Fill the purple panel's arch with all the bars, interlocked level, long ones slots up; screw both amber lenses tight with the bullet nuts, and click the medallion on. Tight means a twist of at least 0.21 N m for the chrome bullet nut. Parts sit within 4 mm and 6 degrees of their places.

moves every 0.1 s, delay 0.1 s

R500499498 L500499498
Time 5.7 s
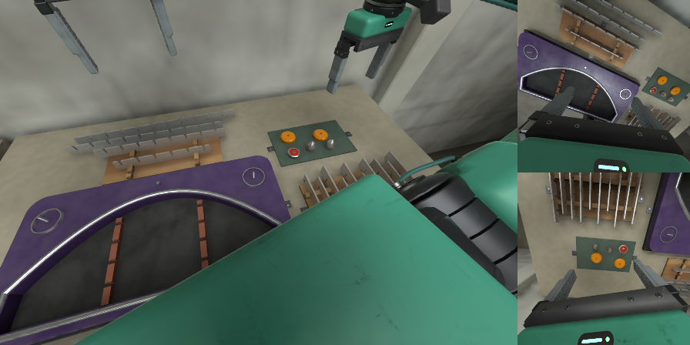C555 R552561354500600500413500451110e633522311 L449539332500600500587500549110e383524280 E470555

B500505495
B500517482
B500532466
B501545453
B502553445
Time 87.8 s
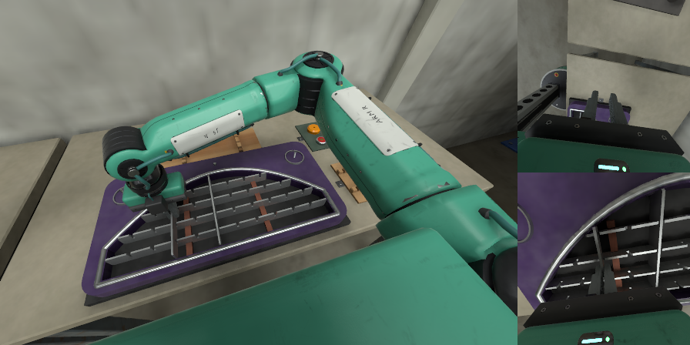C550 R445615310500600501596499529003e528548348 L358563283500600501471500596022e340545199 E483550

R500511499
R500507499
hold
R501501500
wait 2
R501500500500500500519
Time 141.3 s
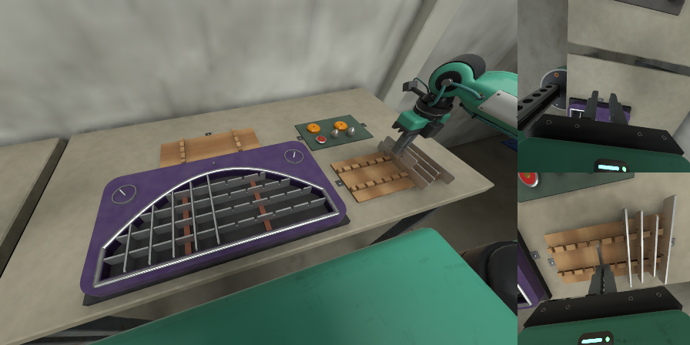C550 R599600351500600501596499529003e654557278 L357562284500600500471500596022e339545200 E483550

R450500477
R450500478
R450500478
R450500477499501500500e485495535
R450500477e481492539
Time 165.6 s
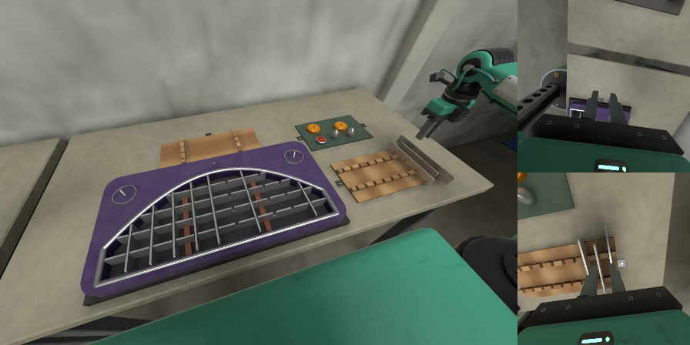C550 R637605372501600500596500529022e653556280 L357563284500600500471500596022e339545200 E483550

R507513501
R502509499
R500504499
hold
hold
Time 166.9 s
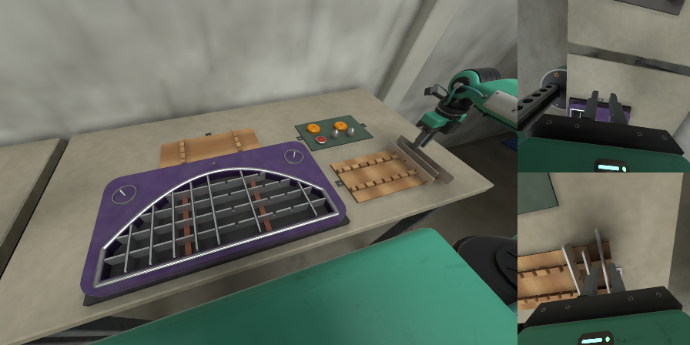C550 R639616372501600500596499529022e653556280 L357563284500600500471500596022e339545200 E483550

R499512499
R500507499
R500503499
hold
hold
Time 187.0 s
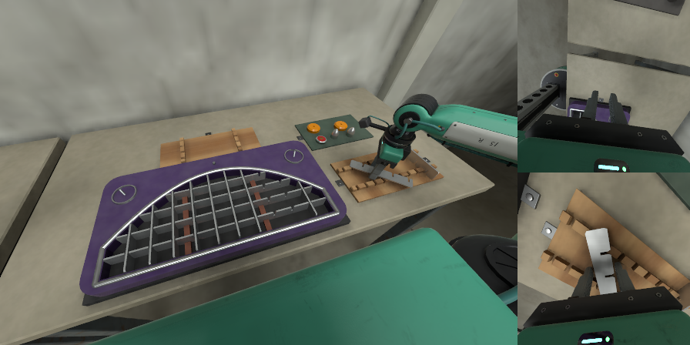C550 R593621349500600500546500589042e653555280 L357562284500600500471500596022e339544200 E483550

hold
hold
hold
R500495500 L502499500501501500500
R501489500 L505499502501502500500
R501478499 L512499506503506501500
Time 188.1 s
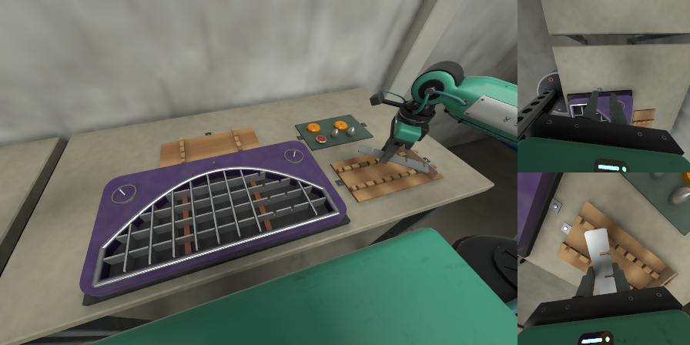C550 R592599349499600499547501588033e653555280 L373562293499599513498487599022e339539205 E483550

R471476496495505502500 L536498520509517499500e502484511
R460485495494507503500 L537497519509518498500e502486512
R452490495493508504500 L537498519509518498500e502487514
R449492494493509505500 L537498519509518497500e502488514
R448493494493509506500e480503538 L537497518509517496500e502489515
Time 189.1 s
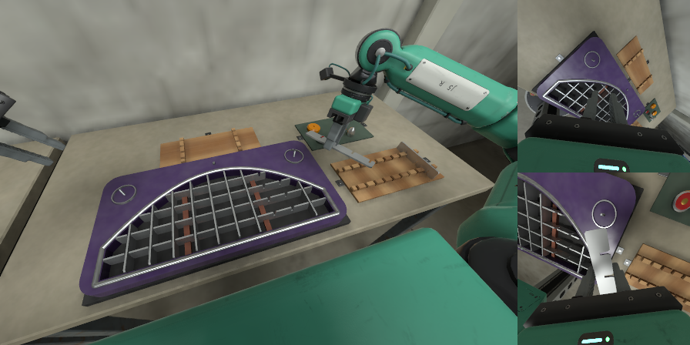C550 R542588345479595479568530567033e633561317 L413560313526590536553456573022e342525221 E483550

R448492495494509507500 L538497517507518494500e505493526
R448492495495509507500 L538497517507518493500e505494526
R447492496495509508500 L539496517506518493500
R447492496495509508500 L539496516506517493500
R447492496495509508500 L538497516505517492500
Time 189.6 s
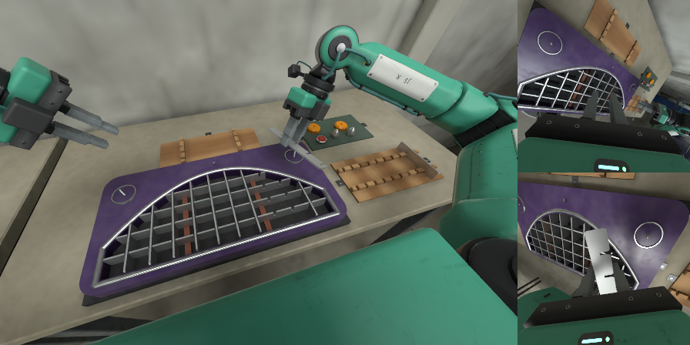C550 R513584343463589474573545551033e618563332 L434558322547582533567442547022e345522236 E483550

R447492496495509508500 L537498516505517492500e507503534
R447492496495510509500 L536503515504517492500e508505535
R448492496496510509500 L533510512504515493500e507510533
R448492496497509509500 L526518509503511494500e505515528
R447491497497509509500 L518522506502508495500e503515521
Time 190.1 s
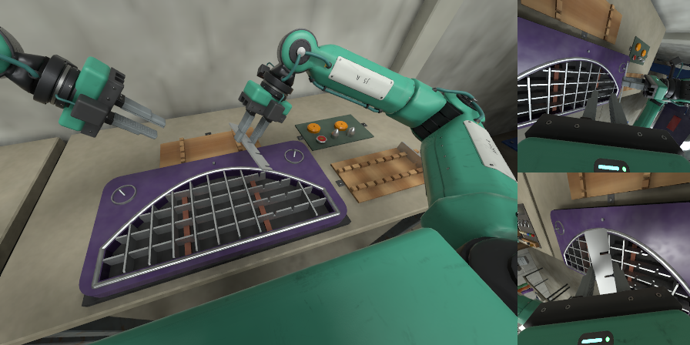C551 R487581342448581474573558536033e604565340 L451561329564573523569432525022e349524250 E483550

R449492497497509508500 L509518503501505497500e501512513
R452492498497509508500 L503510500
R461493498498507507500 L501503499
R472495499499505506500
R484497500500504504500 L501500499
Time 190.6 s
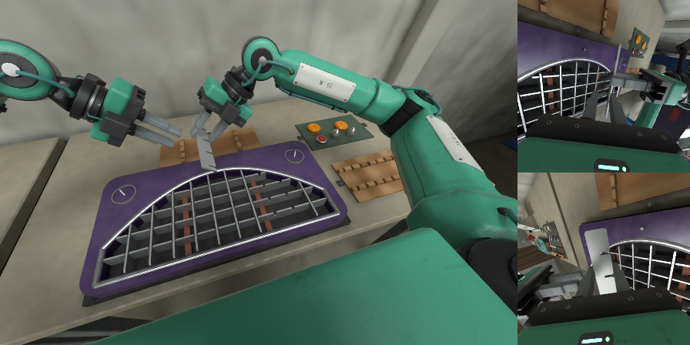C550 R461577341433572479568570522033e586567348 L455568331568571520568429520022e350528256 E483550

R493498500
R498498499
hold
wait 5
R502499500
hold
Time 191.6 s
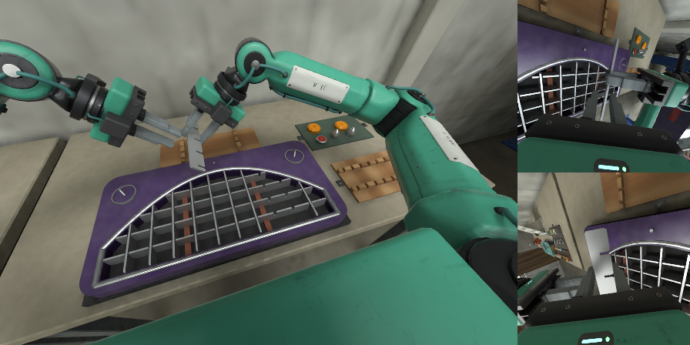C550 R459577341432571480568571520033e585567348 L455568331568571520568429520022e350528256 E483550

hold
hold
L506499498
L511500498
L514504499
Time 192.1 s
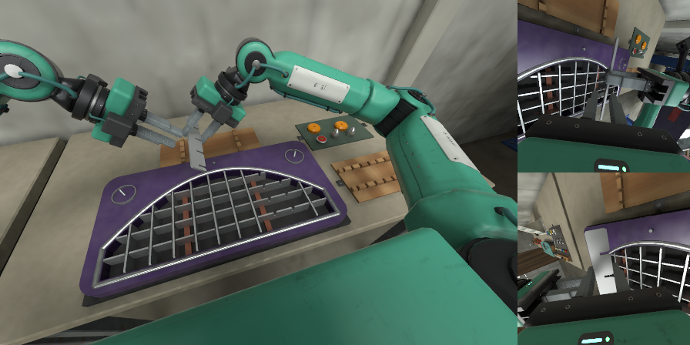C550 R459577341432571480568571520033e585567348 L456568331568571520568429520022e350528256 E483550

L513507501
L511509501
L510509501
L509508501
L507505501
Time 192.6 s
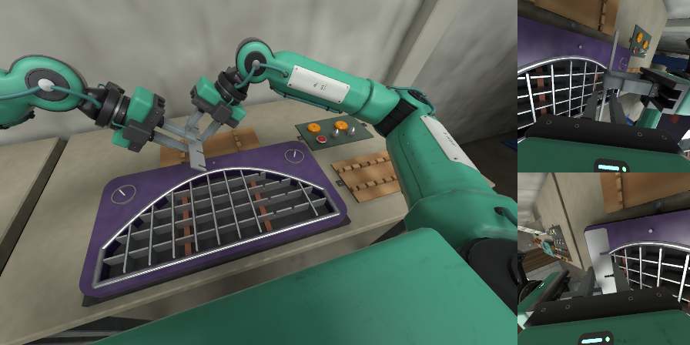C551 R459577341432571480568571520033e585567348 L463573332568571520568429520022e353528262 E483550

L504503500
L502502500
hold
L501499499
L501499499500500501478
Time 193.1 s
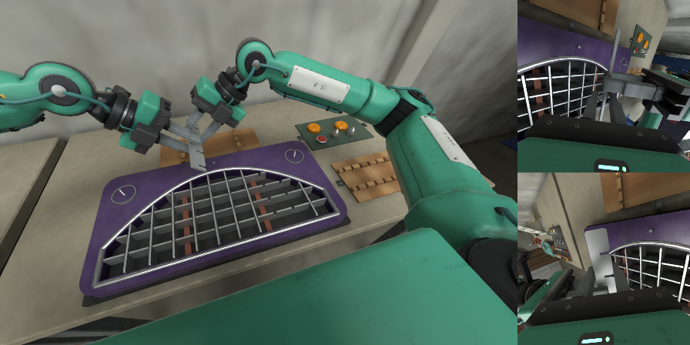C551 R459577341432571480568571520033e585567348 L464574332568571520568429520022e354528263 E483550

hold
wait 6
L500499498
hold
hold
hold
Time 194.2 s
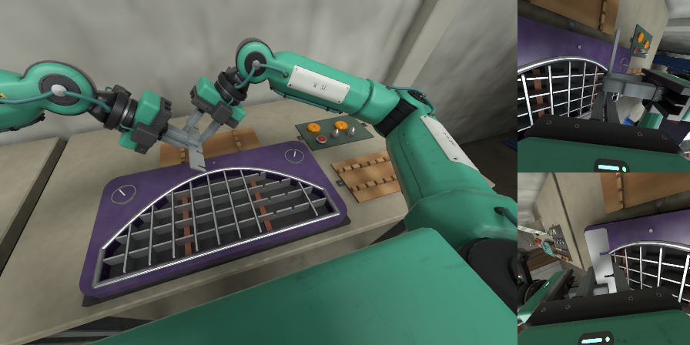C551 R459577341432571480567571520033e585567348 L464574332567571520568430520003e354528263 E483550

R501499499500500500523 L500500499
hold
L500499499
hold
R503497500
R507493501
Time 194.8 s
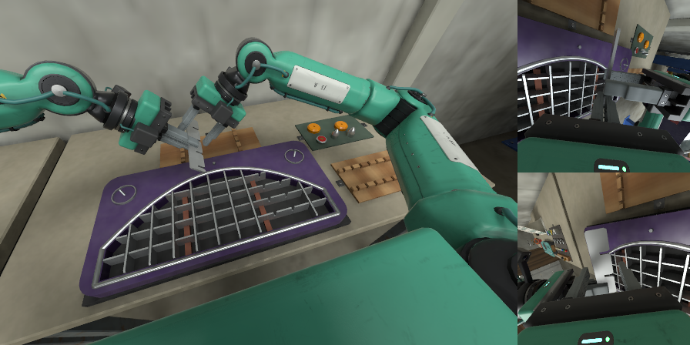C551 R459577341432571480568571520056e585567348 L463575332567571520568430520003e354528263 E483550

R517485503
R530475506500500499500
R542474509501500497500
R550480509502500494500
R555488509503499491500e535485485 Le500501501
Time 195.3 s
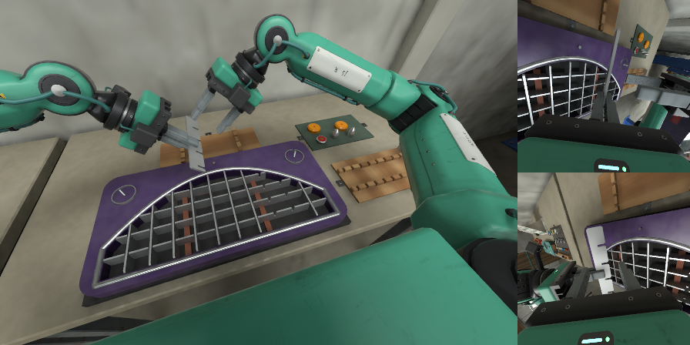C551 R474567345434573481570569521056e598561344 L463574332567571520568430520003e354528263 E483550

R559496508503499489500
R561500508504500488500
R563502508504500487500
R563501508504500487500
R562501508504500487500
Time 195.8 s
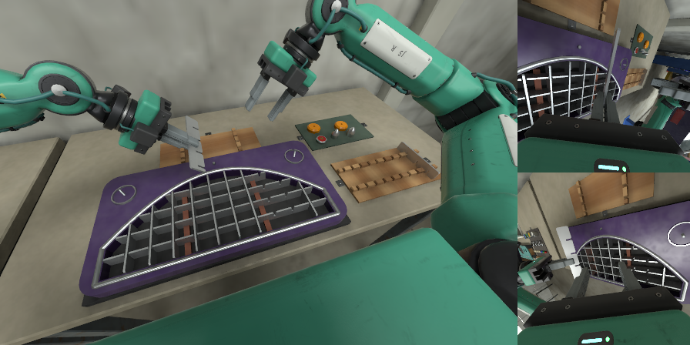C550 R503565349448584485581554524056e613556335 L463574332567571520568430520003e354528263 E483550

R562501509504500487500
R562501509503500487500
R563501509503500487500e523494477
R563501509504499486500e523493476
R562500508504499487500e520496477
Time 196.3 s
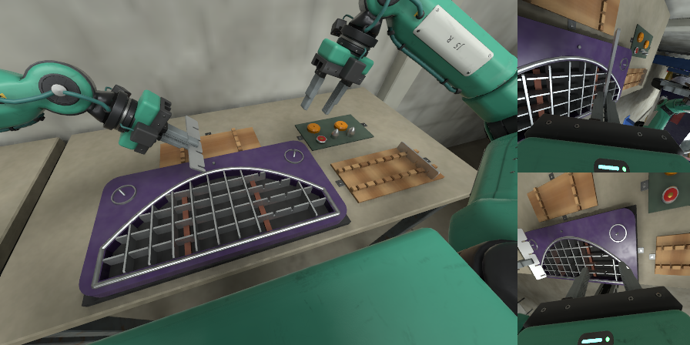C550 R540566354471595491591531527056e632553319 L463574332567571520568430520003e353527263 E483550

R562500508504500487500
R561500509504500487500
R559499509504500487500
R551499507503500489500
R539499505502500491500e510494484
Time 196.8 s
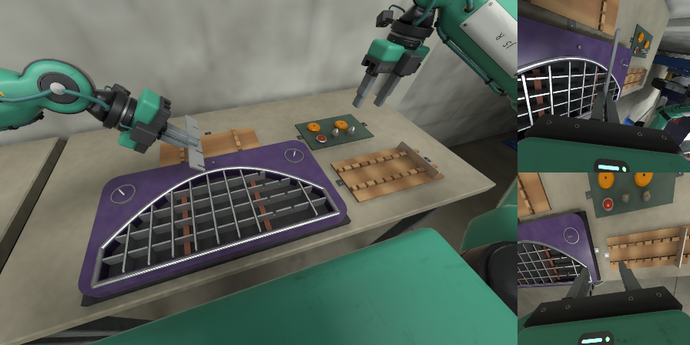C550 R572566358492600498595508529056e641553306 L463574332567571520568430520003e353527263 E483550

R526500503502500494500e507492488
R513499501e503495494
R505499500501500498500e500497499
hold
hold
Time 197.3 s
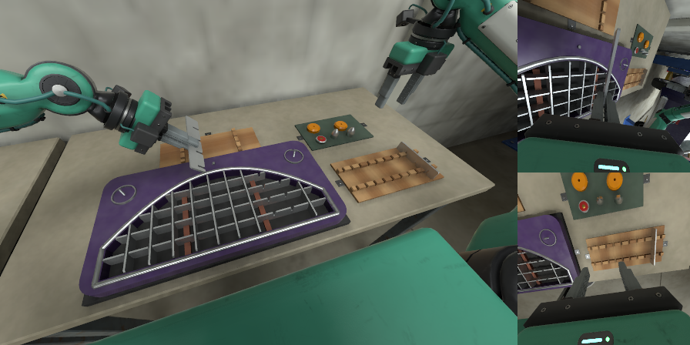C550 R582566360500600500596500529056e643551302 L463574332567571520568430520003e353528264 E483550

hold
hold
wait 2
R498498498
hold
hold
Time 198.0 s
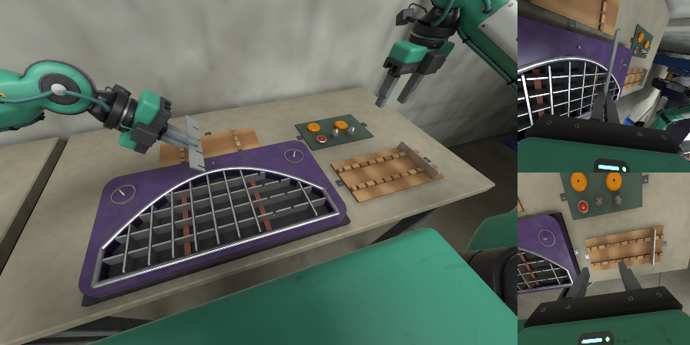C550 R582566360500600500596500529056e643551302 L463574332567571520568430520003e353528264 E483550

R499499499
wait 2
L500499499500499500500
L500500499500498500500
L501500499500495501500e503489499
L503501499500491502500
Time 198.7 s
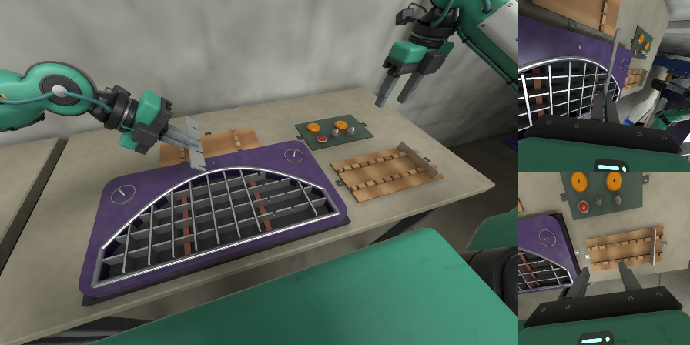C550 R582566360500600500596500529056e643551302 L464575332566572522568430523003e354525263 E483550

L505502499499488502500
L505503499499486503500
L505503500498485504500
L506503500498485504500e524462503
L506503500498484503500e527461502
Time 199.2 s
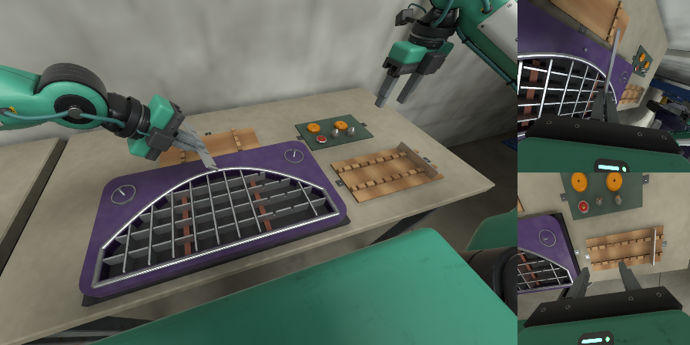C550 R582566360500600500596500529056e643551302 L467577333554576535564435542003e362509264 E483550

L505503499498484503500e529462502
L504503499498484503500e531465503
L504503499498485502500e533467503
L505503499497485502500e533472504
L505503499497484502500e532476506
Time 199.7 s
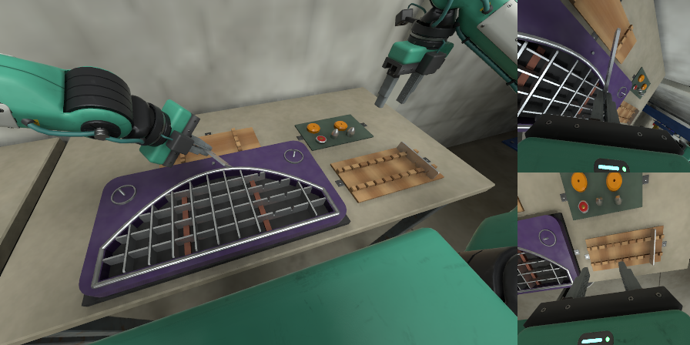C550 R582566360500600500596500529056e643551303 L470579333539580545552440562003e379491264 E483550

L505503498497484502500e531480507
L505503498497485502500e530483507
L505504498497485502500e529487507
L505503498497484502500
L505503498497484502500
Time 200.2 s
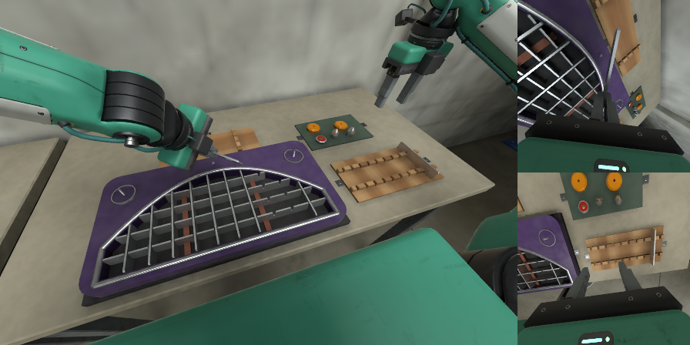C550 R582566360500600500596500529056e643551303 L473581333521584549533446578003e395481267 E483550

L505503498497485501500
L505503497496485501500
L505503497496485501500
L505503497496485501500e526494507
L505503497497485500500
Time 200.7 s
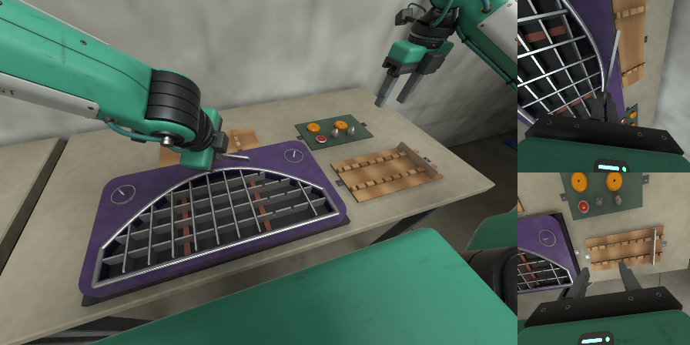C550 R582566360500600500596500529056e643551303 L475583332507588547513452587003e405478270 E483550

L506503497497484500500
L506503497496484500500
L506503498496485500500
L505503497497485499500
L505503497497485499500
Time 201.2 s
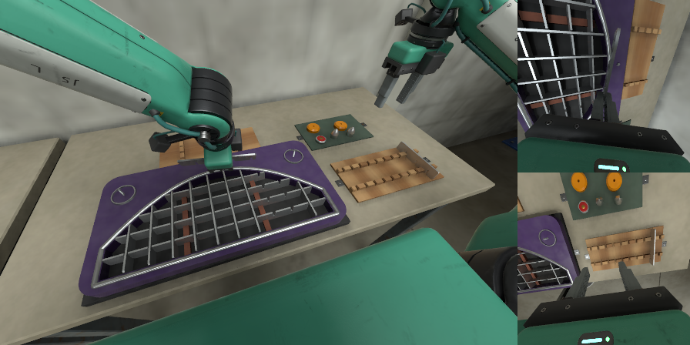C550 R582566360500600500596500529056e643551303 L479586331493591540484459590003e419477274 E483550

L506503496496485499500
L506503496496485499500e518502507
L506503497497485499500
L507503497497485498500
L507503496497485498500
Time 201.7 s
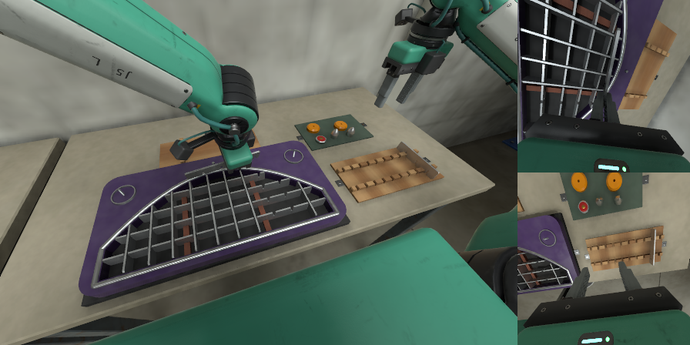C550 R582566360500600500596500529056e643551303 L483588330485594531458466584003e428478277 E483550

L506503496497484498500
L506503497497484498500
L507503497497485498500
L507503497497485497500
L507503496498485497500
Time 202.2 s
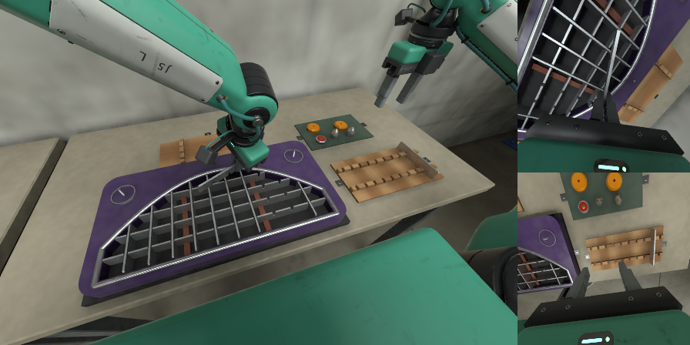C550 R582566360500600500596500529056e643551303 L487590329481596520434473570003e433480281 E483550

L507503496498485497500
L507503497498485497500
L508503497498485497500
L508503497498485497500e510504504
L508503497498484496500e509503503
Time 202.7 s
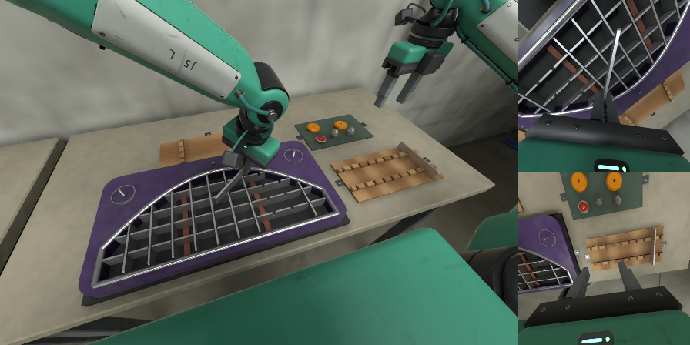C550 R582566360500600500596500529056e643551303 L491592328482598510415480549003e438482283 E483550

L508503496499484496500e507503504
L507502497499485497500e506504505
L507502497499485497500
L508503497499485496500e499508508
L509503497499485496500e494510511
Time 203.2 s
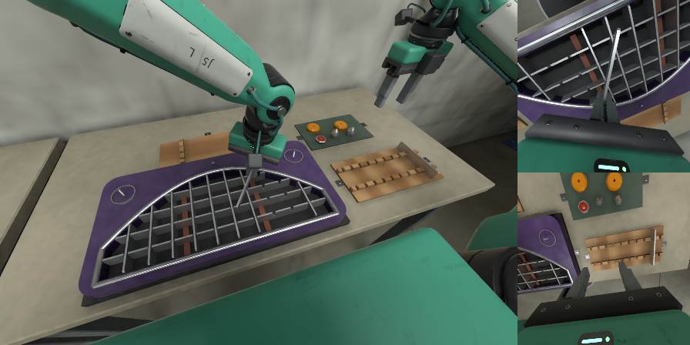C550 R582566360500600500596500529056e642551303 L496594326487599504404487523003e440484285 E483550

L508503498499485496500e497508509
L508503498500485496500e502504504
L508503497500485496500e505502502
L509503497500485496500e505502502
L508503498501485496500e500505505
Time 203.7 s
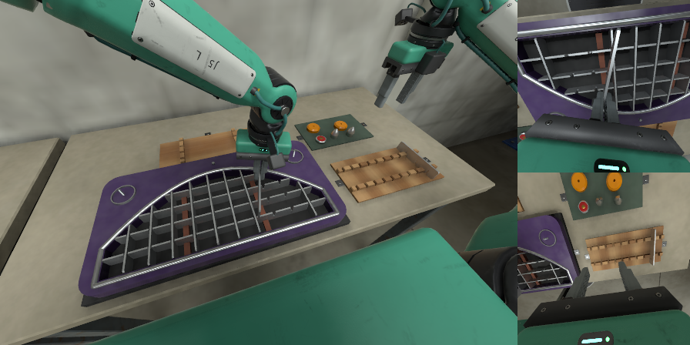C550 R582566360500600500596500529056e643551303 L500596326493600500400493497003e440485286 E483550

L507503498501485496500e496507507
L507502498501487496500e498505505
L506504498500490497500
L504507498500493498500
L502510498500496499500e501508508
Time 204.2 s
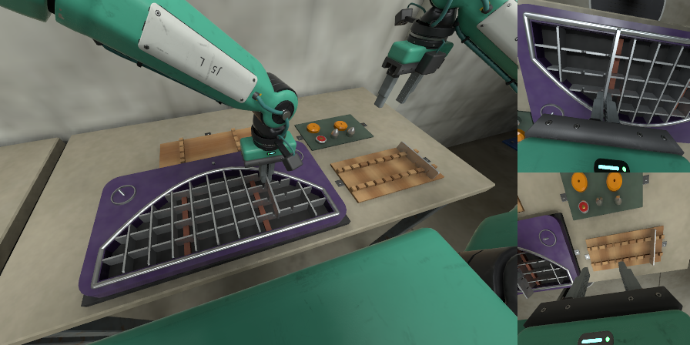C550 R582566360500600500596500529056e643551303 L504599326500600500404500473003e440487288 E483550

L500512498501498500500e496513512
L499510499
L499505499
L500501499
hold
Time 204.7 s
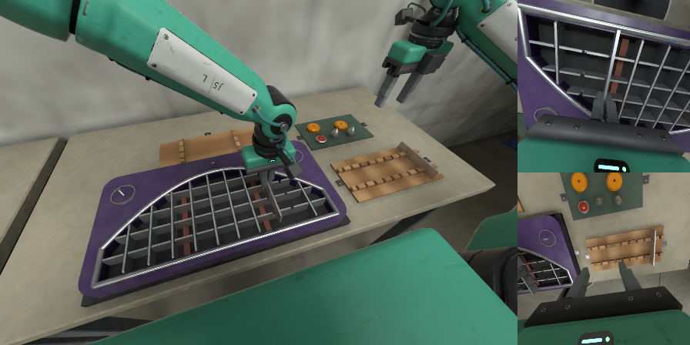C551 R582566360500600500596500529056e643551303 L505604325500600501404500471003e440491291 E483550

hold
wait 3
L498499498
hold
hold
hold
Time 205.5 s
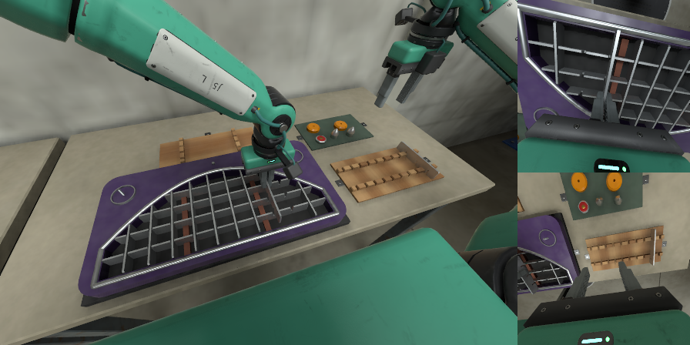C550 R582566360500600500596500529056e643551303 L504604325500600501404500472003e439490291 E483550

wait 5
L499503498499500499500
L499507498499499498500
L499512498
L499515498e499512511
L500517498e495518515
L499516499e493520515
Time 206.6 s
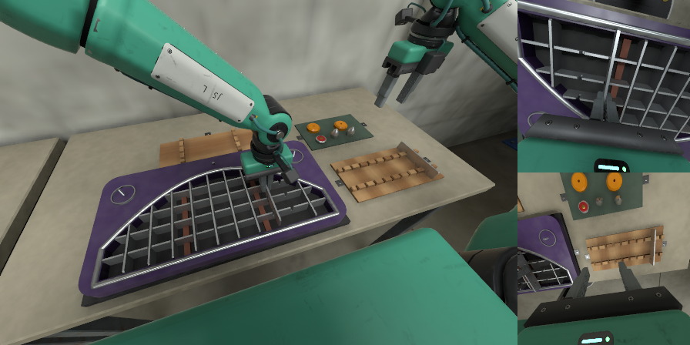C550 R582566360500600500596500529056e642551303 L504610325501600500404501471003e438496296 E483550

L499514499e494517513
L500512498e496514510
L500508498
hold
hold
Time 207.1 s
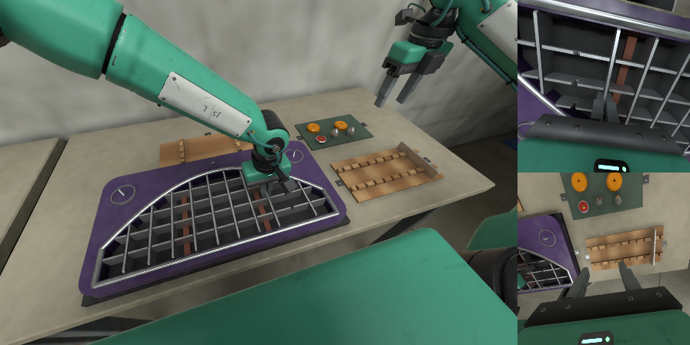C550 R582566360500600500596500529056e643551303 L504615325501600500404501471004e436501300 E483550

hold
L499502499500500499519
L499500499
L500498499
hold
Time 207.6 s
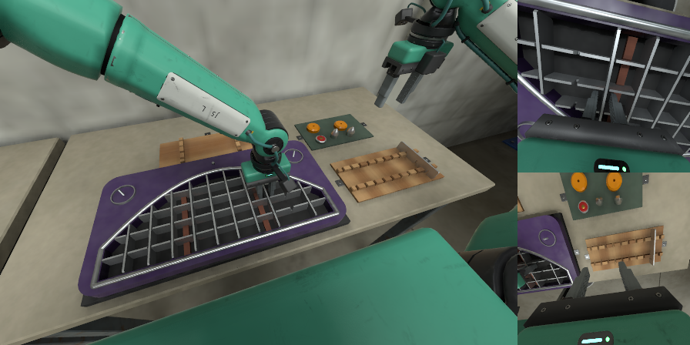C551 R582566360500600500596500529056e642551303 L504616325502600499404502471022e436501299 E483550

hold
hold
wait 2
R502501499500500500466 L499493499
R507505499 L499483498
R518513500 L497467498
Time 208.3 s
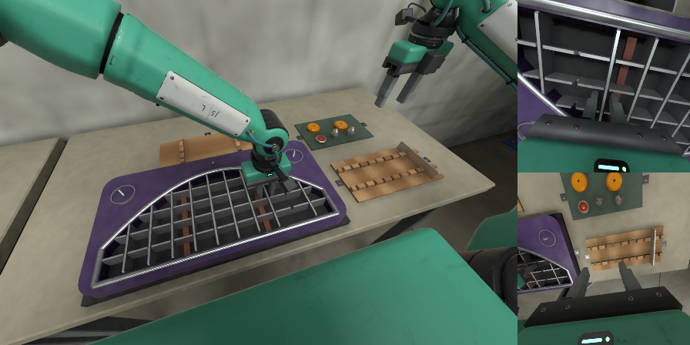C551 R582567360500600500596500529037e643551301 L504614325502600499404502471022e435499298 E483550

R530522500 L492454496
R542531501 L481452493
R549536503 L468458489500500501500
R552539504 L456469486
R552539504 L448479484
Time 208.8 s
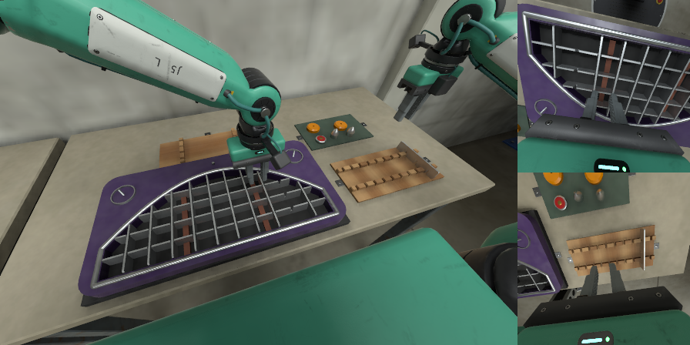C550 R603582361500600499596500529022e651556285 L494592322501600500404501471022e417488287 E483550

R551538504501500500500 L444486483
R548536504 L443488483
R541531502 L443488482
R531525502 L443488482e454499464
R518520501 L443489482
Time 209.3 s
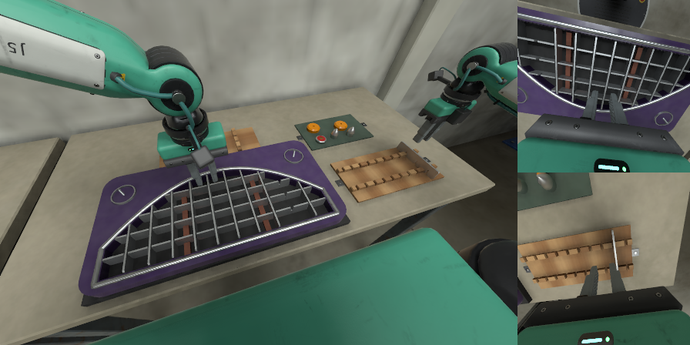C550 R629602363500600499596501529022e654556273 L464584314502600500404502471022e390485269 E483550

R508517500 L443488482500500501500
R502511500 L443488483
R500505500 L443488483e449526459
L443489482e445540461
R499500499e500504501 L442489482e452541458
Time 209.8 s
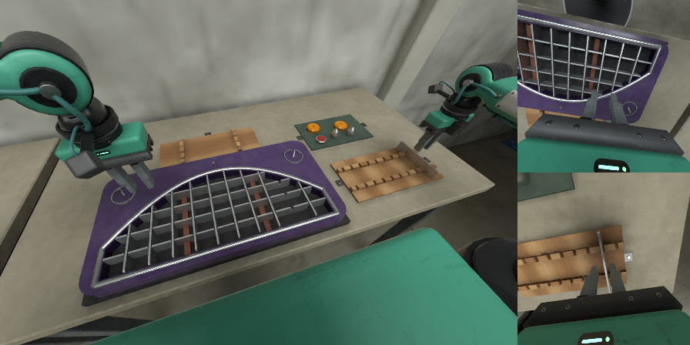C550 R632609363500600500596500529022e654556273 L434578305502600500404502471022e362497246 E483550

L443489483e458543457
L444488483e465543457
L443488483e473540457
L443488483500500502500e477543460
L443488482
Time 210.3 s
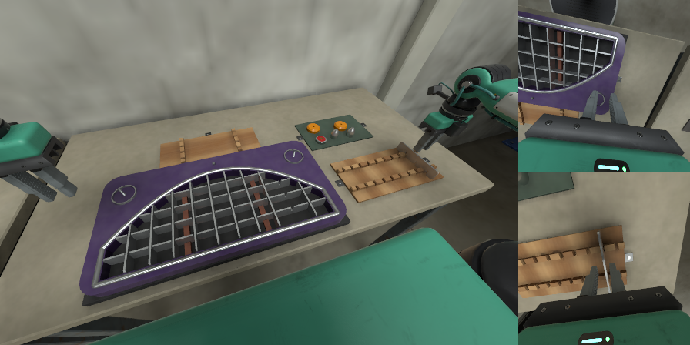C550 R633610363500600500596500529022e655557273 L405572297501600501404502471022e344520222 E483550

L442489483
L442488483
L443488483
L445489483
L449489484
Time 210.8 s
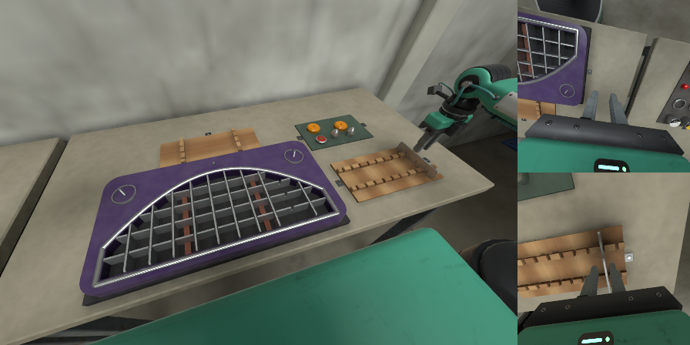C550 R633609363500600500596500529022e655557273 L375565288501600501404501471022e339539204 E483550

L458491487
L468493491
L481496494
L491498497
L496498498
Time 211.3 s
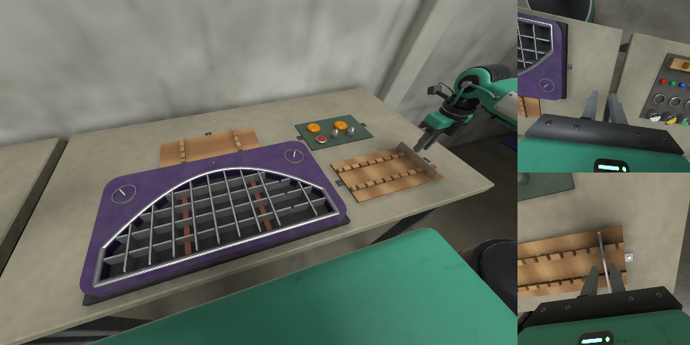C550 R633609364500600500596500529022e655557273 L358562283501600501404501471022e339545200 E483550

hold
L500499499
hold
L500500499
hold
L500500499
R501499499 L501500499
hold
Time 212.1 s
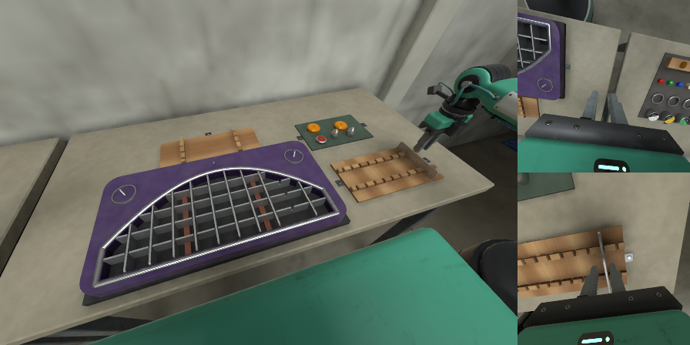C550 R633609363500600500596500529022e655557273 L357562283500600501404500471022e339545200 E483550

L500500499
hold
hold
R500505499501501500500
R500511498502501500500
R501515498
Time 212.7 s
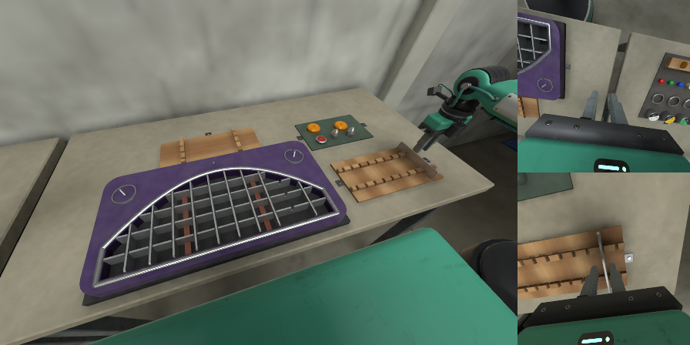C550 R633612363500600501596500529022e655557272 L357562283500600501404500471022e339545200 E483550

R501516499
R500515499
R499512499
R499507499
R500503499
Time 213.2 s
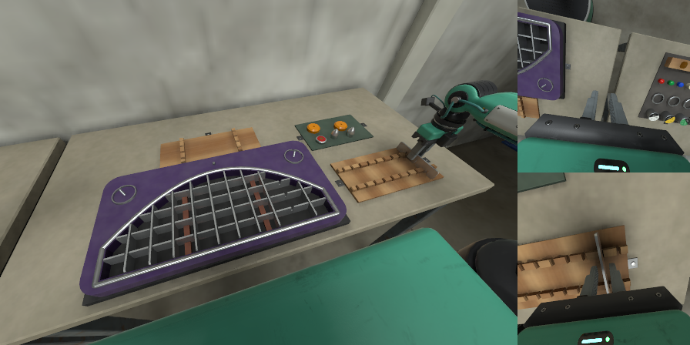C550 R633619363500600502596499529022e655557272 L357562283500600501404500471022e339545200 E483550

hold
hold
R500499499500500500478
hold
hold
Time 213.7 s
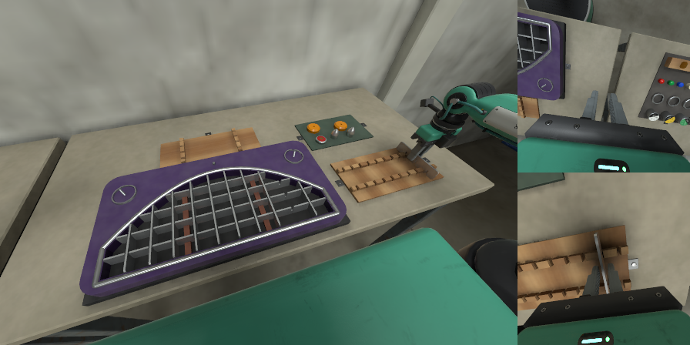C550 R633620363500600501596499529003e655557272 L357562283500600501404500471022e339545200 E483550

hold
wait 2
R500496499
R500490499
R500478499
R499468498
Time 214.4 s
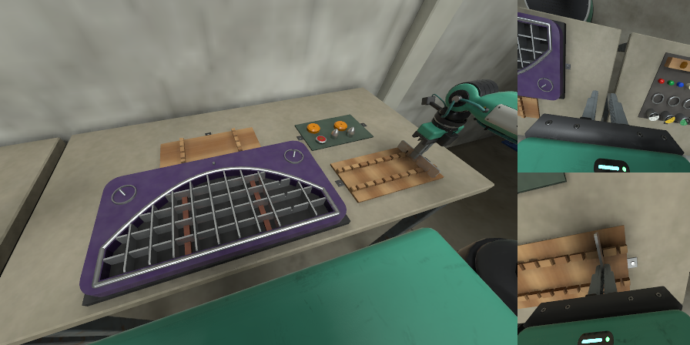C550 R633615363500600502596499528003e655557272 L357562283500600501404500471022e339545200 E483550

R497463497500498500500
R494463496500495500500
R488473494500490500500
R483485492500486500500
R479493491500483500500
